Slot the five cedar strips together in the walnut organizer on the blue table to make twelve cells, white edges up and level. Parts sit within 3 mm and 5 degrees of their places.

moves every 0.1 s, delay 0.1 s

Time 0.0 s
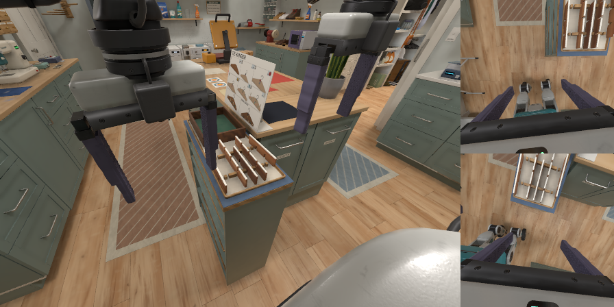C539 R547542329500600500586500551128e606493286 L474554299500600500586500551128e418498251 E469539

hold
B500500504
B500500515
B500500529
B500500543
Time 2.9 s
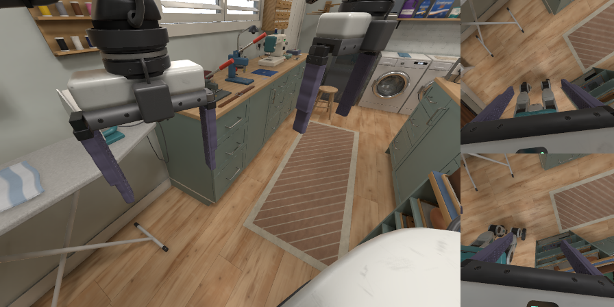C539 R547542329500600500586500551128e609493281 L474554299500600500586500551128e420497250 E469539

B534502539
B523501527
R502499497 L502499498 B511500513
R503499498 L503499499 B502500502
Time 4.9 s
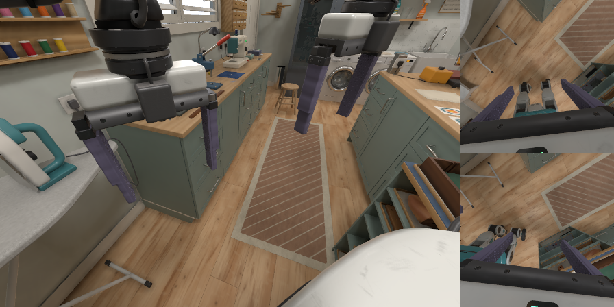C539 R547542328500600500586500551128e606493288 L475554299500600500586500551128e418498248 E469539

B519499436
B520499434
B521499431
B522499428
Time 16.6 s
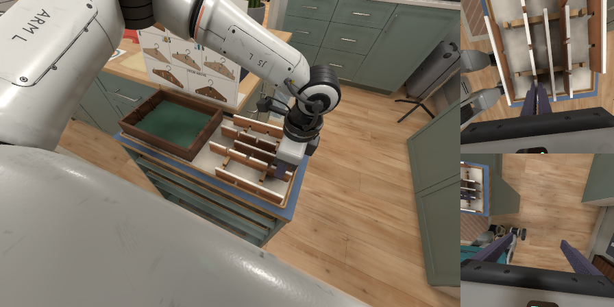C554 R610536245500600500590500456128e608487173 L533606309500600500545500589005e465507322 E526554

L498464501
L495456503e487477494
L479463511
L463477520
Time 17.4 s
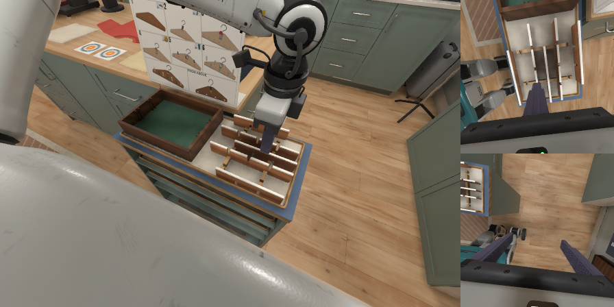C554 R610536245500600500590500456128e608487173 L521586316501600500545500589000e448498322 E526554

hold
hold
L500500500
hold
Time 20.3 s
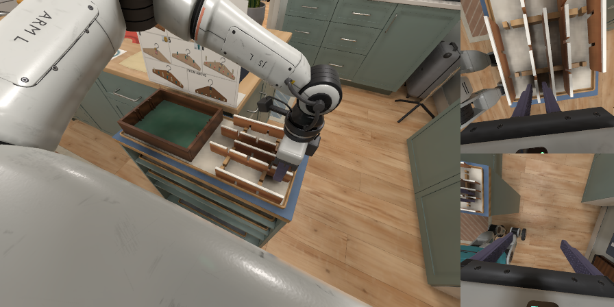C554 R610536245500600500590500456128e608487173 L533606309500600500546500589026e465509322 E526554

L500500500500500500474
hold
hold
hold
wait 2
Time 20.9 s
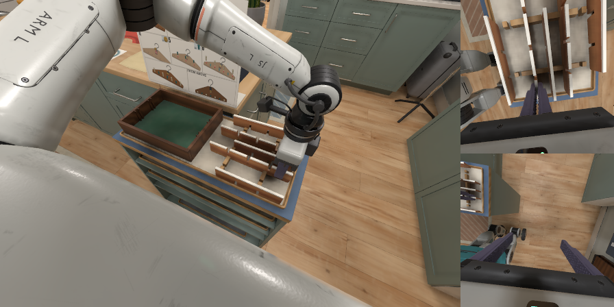C554 R610536245500600500590500456128e608487173 L533606309500600500546500589005e465509322 E526554

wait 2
L500492500e500494498
L500482500e498487496
L500469500
L498461501
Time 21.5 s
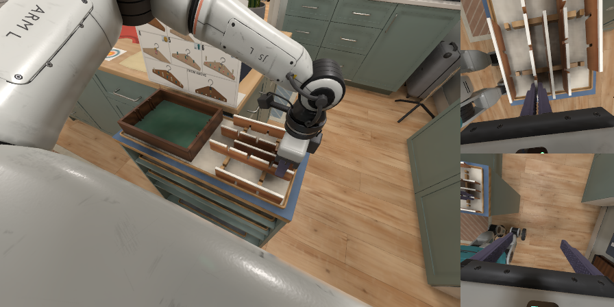C554 R610536245500600500590500456128e608487173 L533601309500600500546500589005e464504321 E526554

L485463508
L471471515
L462484520
L457495523
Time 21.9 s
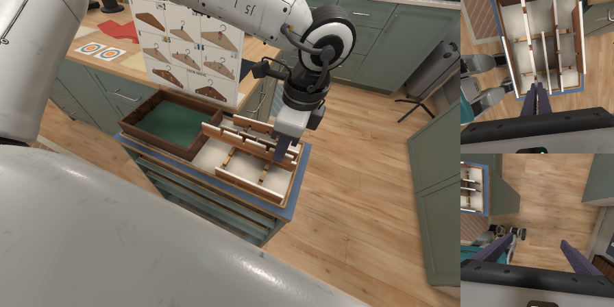C554 R610536245500600500590500456128e608487173 L525587314501600500546499589005e450499322 E526554

L455500524
L455500524500499501500e457501499
L455500523
L455500523
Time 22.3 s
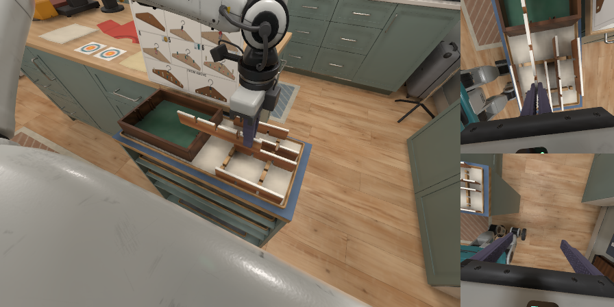C554 R610536245500600500590500456128e608487173 L508586323501600500545500589005e435500322 E526554

L455500524
L455500524
L455500524e463509489
L456501524e465508487
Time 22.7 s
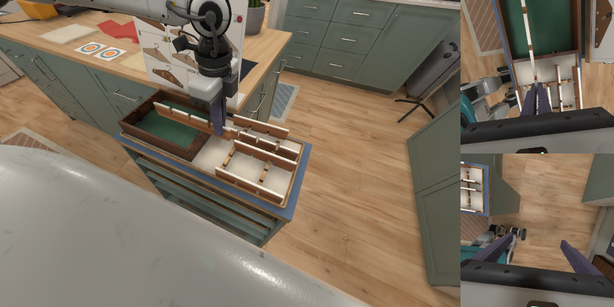C554 R610536245500600500590500456128e608487173 L488586333501600500545500589005e415504320 E526554

L457503523
L460506522
L472511515
L485513508
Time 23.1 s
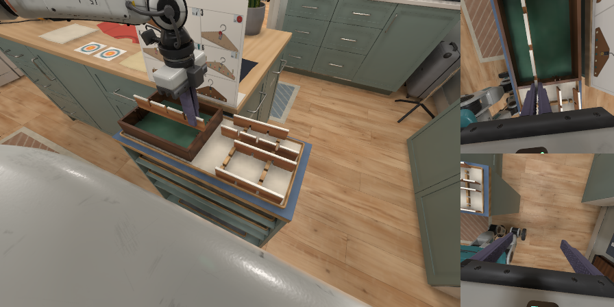C554 R610536245500600500590500456128e608487173 L470588343501600500545500589005e401509314 E526554

L495509503
L499503501
hold
hold
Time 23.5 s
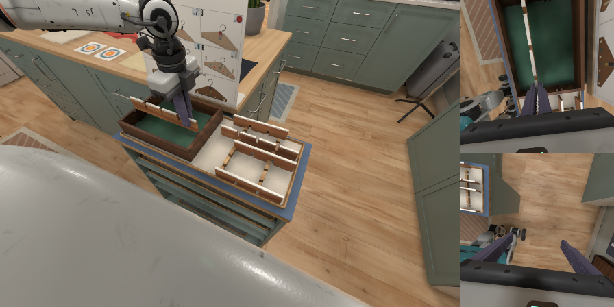C554 R610536245500600500590500456128e608487173 L466591345500600500545500589005e399512314 E526554

hold
L500500499
L500502499
L500505499500499500500
L500509499
L499512500
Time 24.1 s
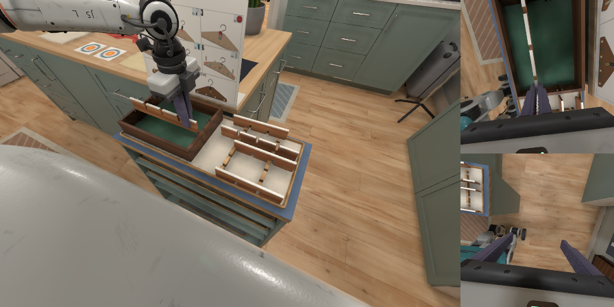C554 R610536245500600500590500456128e608487173 L466593344500600500544500590005e399512314 E526554

L499515500
L500519500
L500520500e499512503
L500517500e499513503
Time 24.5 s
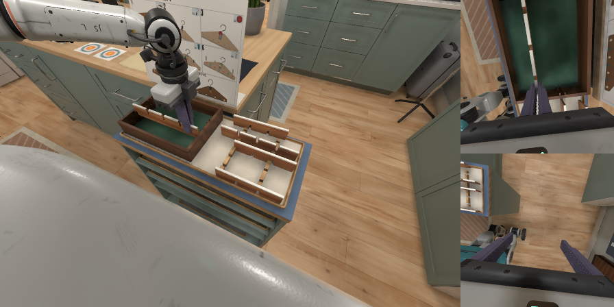C554 R610536245500600500590500456128e608487173 L466600344500600500544500590005e399516315 E526554

L500513500e499511502
L500507500e500505501
L500502500
hold
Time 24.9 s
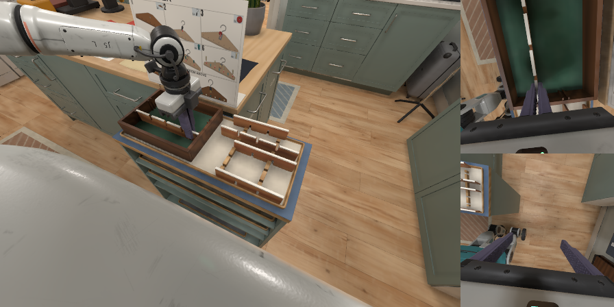C554 R610536245500600500590500456128e608487173 L466605344500600500544500590005e399519316 E526554

hold
hold
L500501500500500500521
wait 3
L500500500
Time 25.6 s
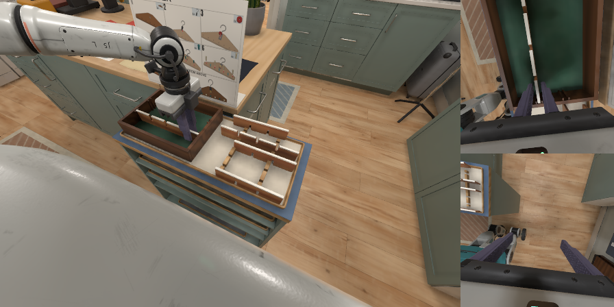C554 R610536245500600500590500456128e608487173 L466605344500600500544500590026e399519315 E526554

hold
L500494500
L500484500
L505473499
L515465497
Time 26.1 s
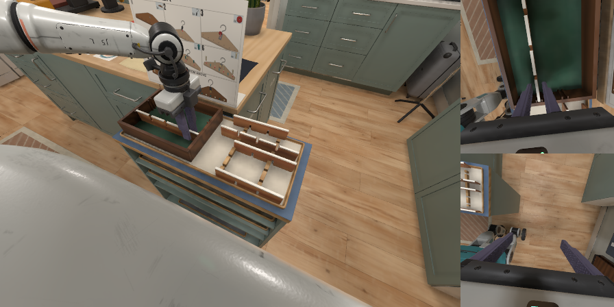C554 R610536245500600500590500456128e608487173 L466602344500600500544500590026e398518315 E526554

L528469494
L541482491e533482514
L549493489e541483516
L552498488
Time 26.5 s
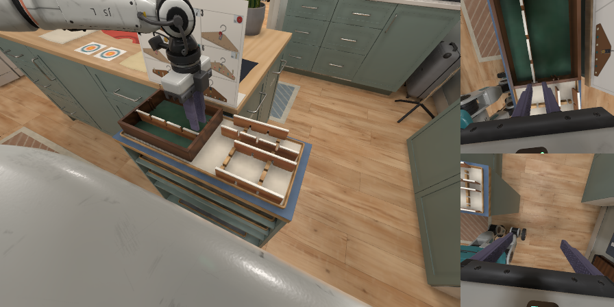C554 R610536245500600500590500456128e608487173 L480589341500600500544500590026e411510320 E526554

L553500488
L552500488
L552500488
L552500488e549496504
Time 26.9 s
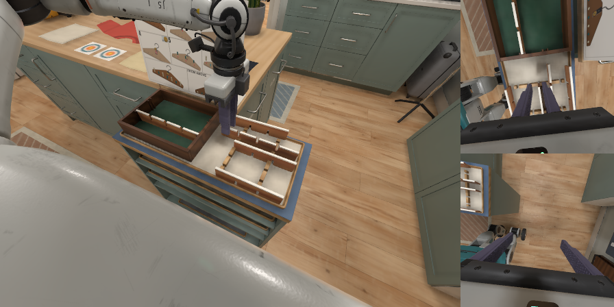C554 R610536245500600500590500456128e608487173 L502589336500600500544501590026e433508325 E526554

L552500488e550497501
L552500488e549499498
L552502489
L551505489
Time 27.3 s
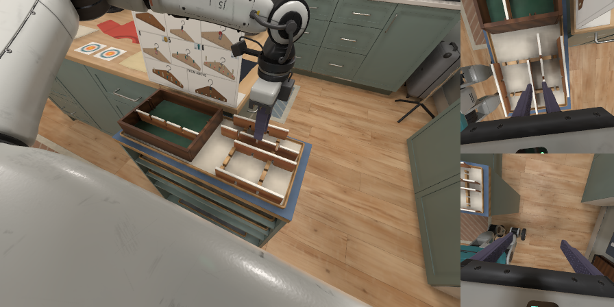C554 R610536245500600500590500456128e608487173 L525589331500600500544501590026e455507325 E526554

L542509491
L528515494
L515514497
L505507500
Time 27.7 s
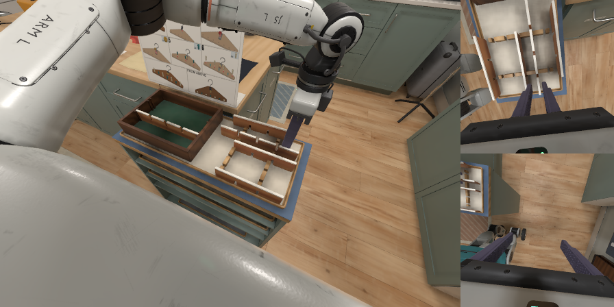C554 R610536245500600500590500456128e607487173 L540593327499600499544501590026e467511322 E526554

hold
hold
L500500500
hold
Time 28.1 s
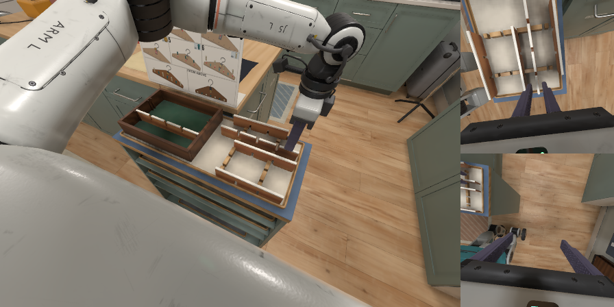C554 R610536245500600500590500456128e608487173 L542595327500600500544500590026e468512322 E526554

hold
L500509500
L500517500
L500521500
L500520500
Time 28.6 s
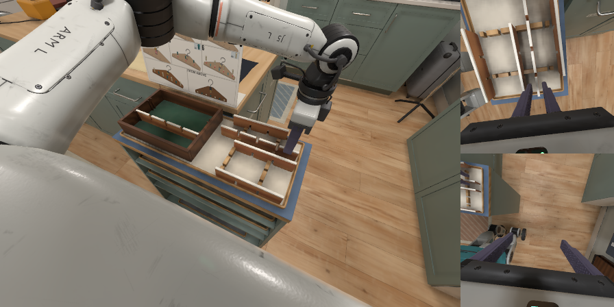C554 R610536245500600500590500456128e608487173 L542601327500600500544500590026e469515323 E526554

L500516500
L500512500
L500507501
hold
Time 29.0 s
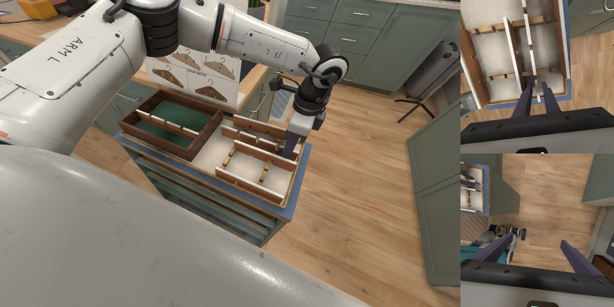C554 R610536245500600500590500456128e608487173 L542606327500600500544500590026e469518323 E526554

hold
L500499500500500500474
hold
hold
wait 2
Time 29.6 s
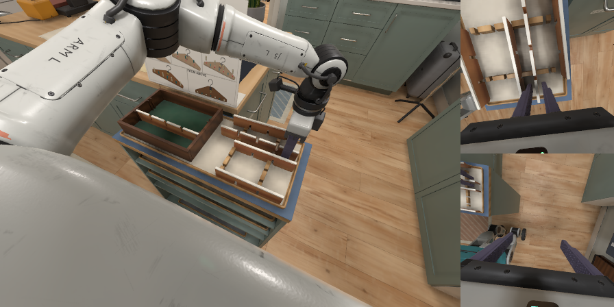C554 R610536245500600500590500456128e608487173 L542606327500600500544500590014e469518323 E526554

hold
hold
hold
L500491500
L500479500
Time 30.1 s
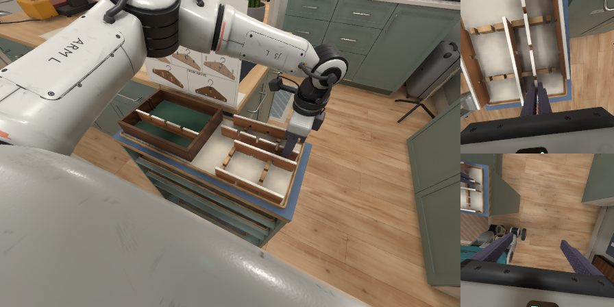C554 R610536245500600500590500456128e608487173 L542606327500600500544500590005e469518323 E526554

L499464500
L494456502
L478463510e478478501
L461477517
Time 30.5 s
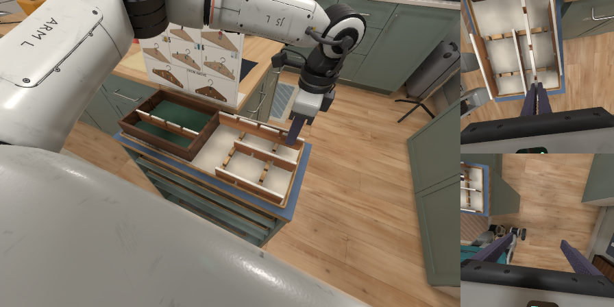C554 R610536245500600500590500456128e608487173 L540590328501600500544500590005e467511323 E526554

L452490522
L449497524
L449500524
L449500524
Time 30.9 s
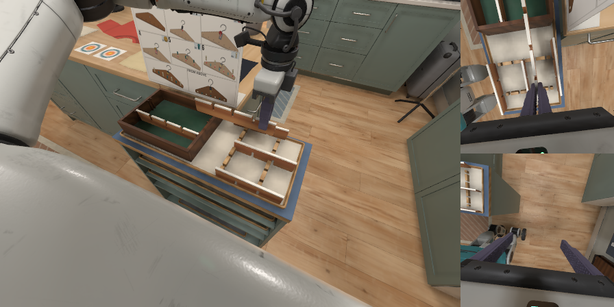C554 R610536245500600500590500456128e608487173 L519586338501600500544500590005e448507325 E526554

L449501523e458501498
L449501523e459500495
L450500523
L450500524
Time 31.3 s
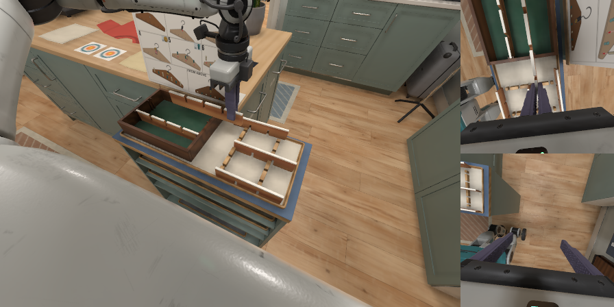C554 R610536245500600500590500456128e608487173 L494586349501600500544500590005e424509324 E526554

L450502524
L453505522
L466511515
L480514509
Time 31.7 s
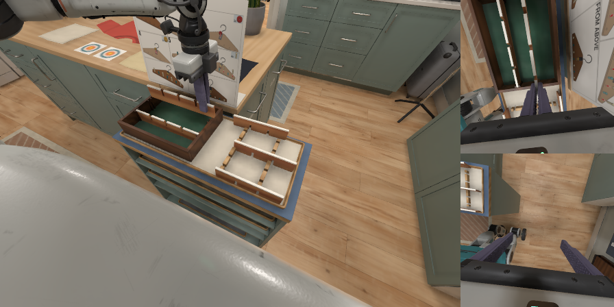C554 R610536245500600500590500456128e608487173 L476588358501600500544500590005e412512321 E526554

L492510504
hold
hold
hold
hold
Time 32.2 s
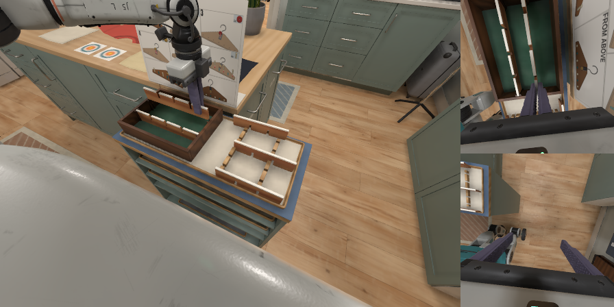C554 R610536245500600500590500456128e608487173 L473591359500600500544500590005e409514321 E526554

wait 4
L501504501
L501509501
L500513500
L499516500
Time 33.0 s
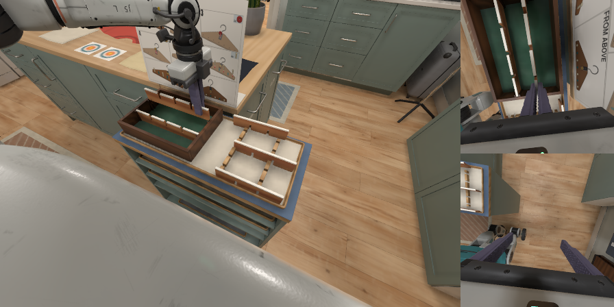C554 R610536245500600500590500456128e608487173 L473593359500600500544500590005e410515321 E526554

L500520500e501503501
L500521500
L500517500
L500513500
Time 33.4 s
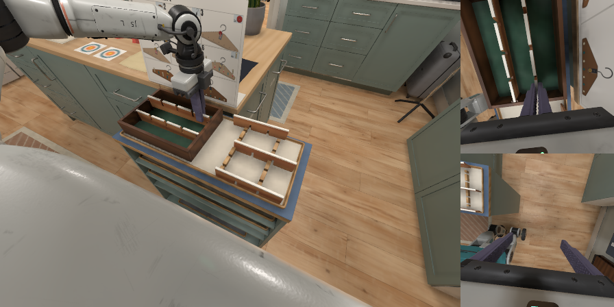C554 R610536245500600500590500456128e608487173 L473601359500600500544500590005e410517322 E526554

L500507500
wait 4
L500502500500500500521
hold
hold
hold
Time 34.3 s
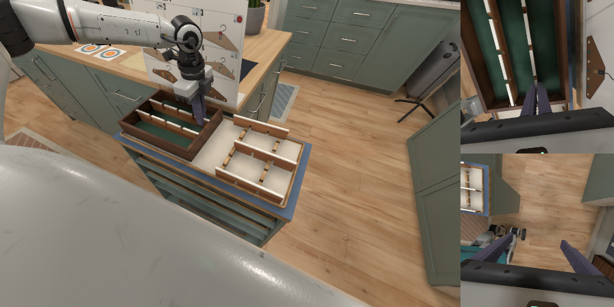C554 R610536245500600500590500456128e608487173 L473604359500600500544500590005e411518322 E526554

hold
hold
L500494500
L500485500
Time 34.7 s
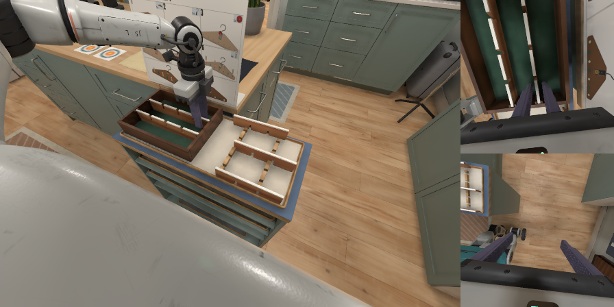C554 R610536245500600500590500456128e608487173 L473605359500600500544500590026e411518322 E526554

L502474497
L507465491
L515468481
L524480469
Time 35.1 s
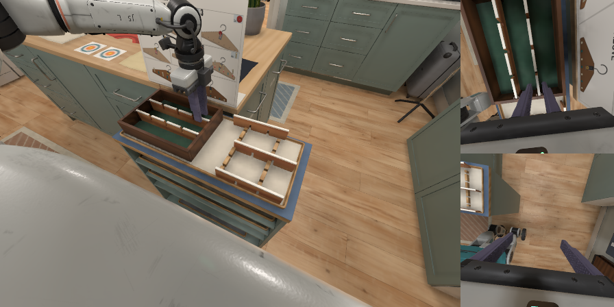C554 R610536245500600500590500456128e608487173 L475595358500600500544500590026e410515321 E526554

L529491462e513488502
L530497460e517487503
L531500460
L531501460
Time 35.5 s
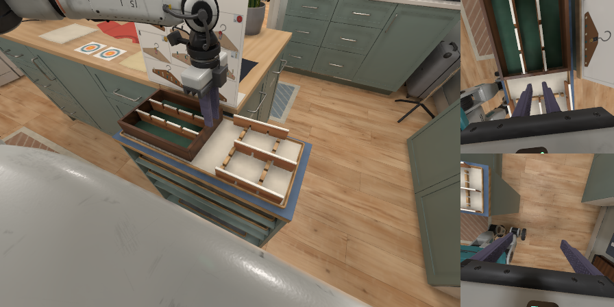C554 R610536245500600500590500456128e608487173 L488589340500600500544500590026e417509322 E526554

L531500459500501500500
L531500459
L531500460
L531500460e534491502
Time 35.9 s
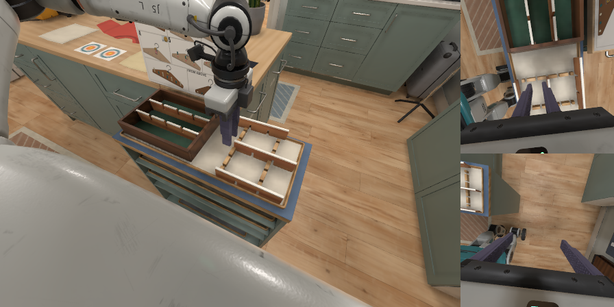C554 R610536245500600500590500456128e608487173 L500589325500600501545499589026e426506324 E526554

L531500460e537490500
L531500460e539491498
L531502460e540494497
L530506461e541497495
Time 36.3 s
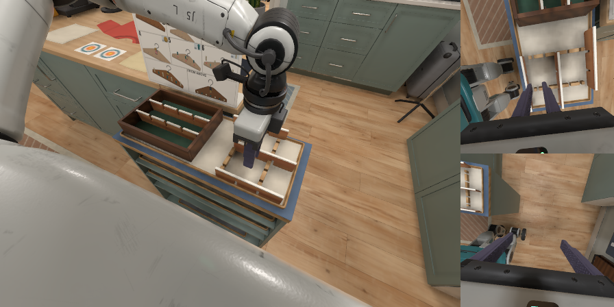C554 R610536245500600500590500456128e608487173 L513589308499600501545500589026e443502324 E526554

L525510468
L517514479
L508513489
L503507496
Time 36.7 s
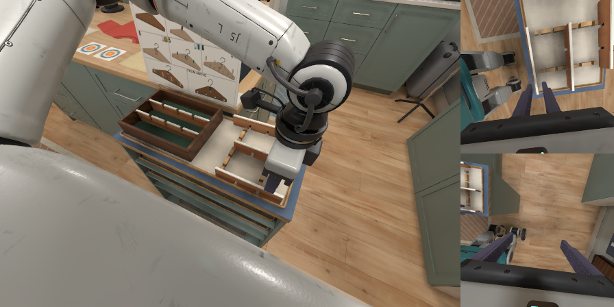C554 R610536245500600500590500456128e608487173 L523593294499600501545500589026e458502322 E526554

hold
hold
hold
hold
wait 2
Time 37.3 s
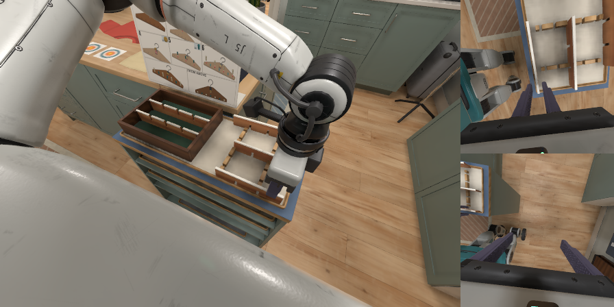C554 R610536245500600500590500456128e608487173 L524595293500600500545500589026e460503322 E526554

L499500501
hold
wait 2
L500509500
L500518500
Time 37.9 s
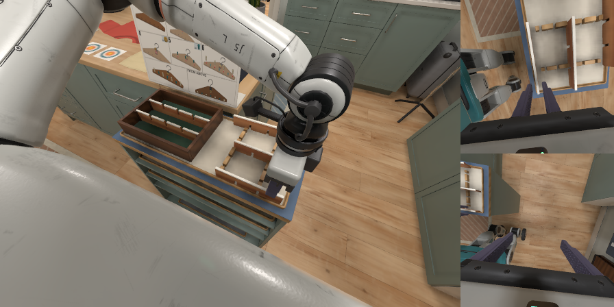C554 R610536245500600500590500456128e608487173 L524595293500600500545500589026e460504322 E526554

L499522500499499500500
L499520500
L500516500500500500500
L500512500
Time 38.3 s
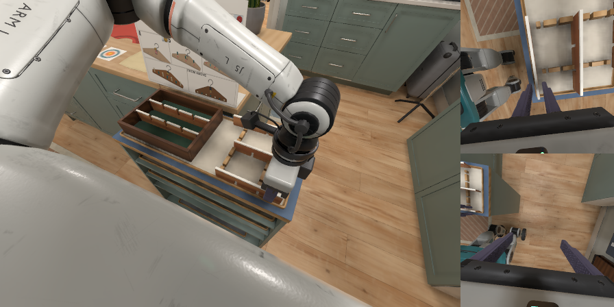C554 R610536245500600500590500456128e608487173 L524603293500600500544501590026e461508323 E526554

L501506500
L500502500
hold
L500500500500500500474
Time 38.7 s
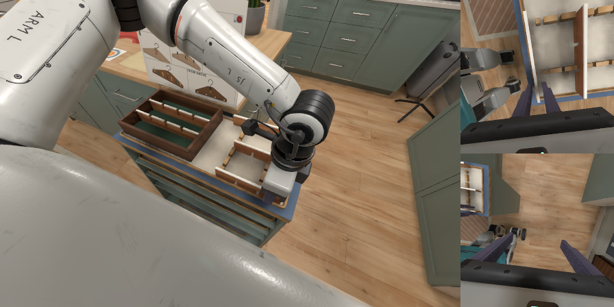C554 R610536245500600500590500456128e608487173 L524606293500600500544500590026e462509323 E526554

hold
hold
hold
hold
hold
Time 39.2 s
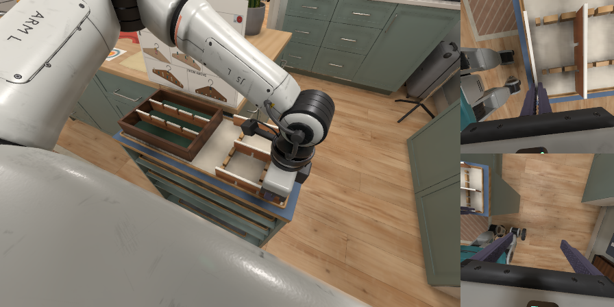C554 R610536245500600500590500456128e608487173 L524606293500600500545500590005e462509323 E526554

hold
hold
L500491500
L500480500
L499467500500501500500e490481496
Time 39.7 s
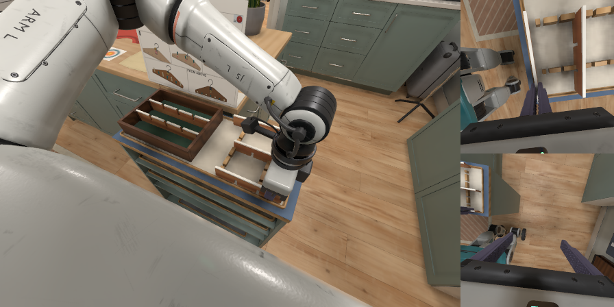C554 R610536245500600500590500456128e608487173 L524602293500600500545500590005e461507323 E526554

L497459502500504500500
L485463509500510500500
L472475517500515500500
L464487523500518500500
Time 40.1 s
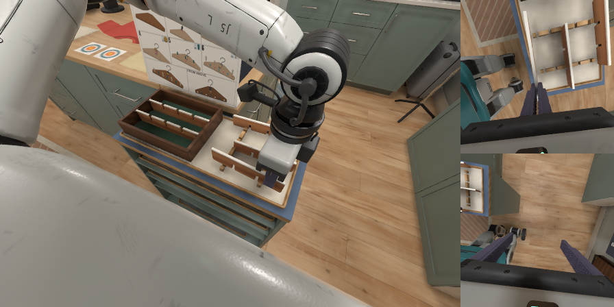C554 R610536245500600500590500456128e608487173 L518588297501600500556500583005e449501323 E526554

L460496526500518501500
L459500526500518501500e453509501
L459501525500518501500e453508497
L459500526500518501500
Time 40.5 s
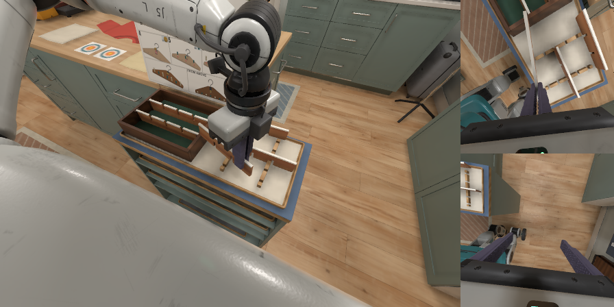C554 R610536245500600500590500456128e608487173 L503587307501600500574500567005e433504324 E526554

L459500526501518501500
L459500526501518501500
L459500526500518501500
L459500526500518501500e462513484
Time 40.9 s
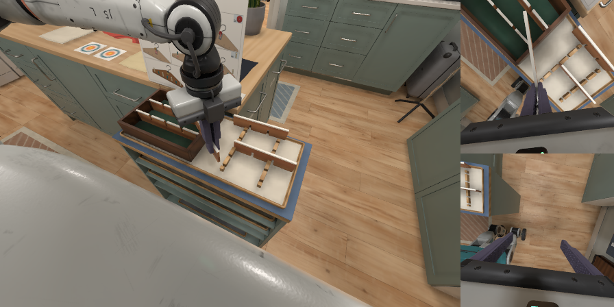C554 R610536245500600500590500456128e608487173 L483586319501600499591500542005e407512319 E526554

L459500526501519501500e464512482
L459500526501519501500e467513481
L459500526500518501500e470514481
L459500526500518501500e474513481
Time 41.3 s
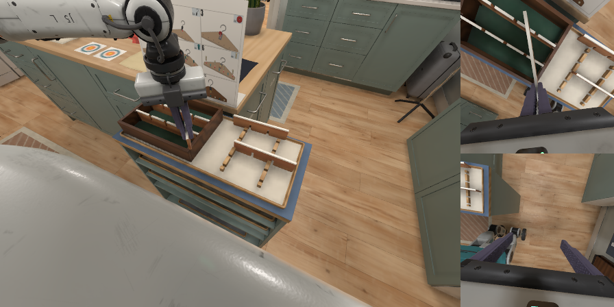C554 R610536245500600500590500456128e608487173 L465587331500600500599500515005e392518310 E526554

L460500526501518501500
L460500526501518500500
L459500526500519500500
L459500525500519501500
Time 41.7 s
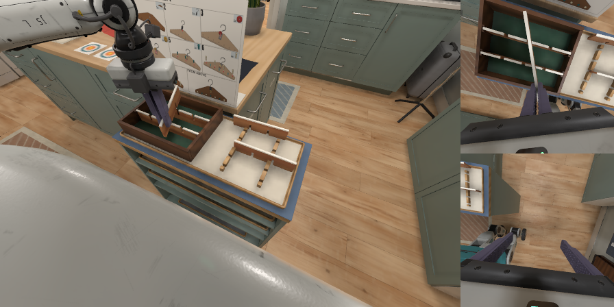C554 R610536245500600500590500456128e608487173 L449587341501600500600499492005e385522304 E526554

L460500526501518501500
L460502526501518501500
L462506524501517501500
L472511517501513501500
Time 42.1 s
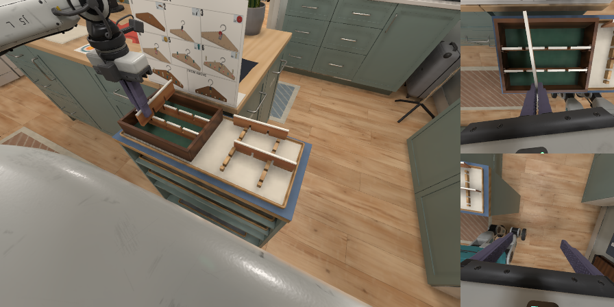C554 R610536245500600500590500456128e608487173 L431587352500600499594499465005e380526299 E526554

L484513510501508501500
L494509505
L499503501500501500500
hold
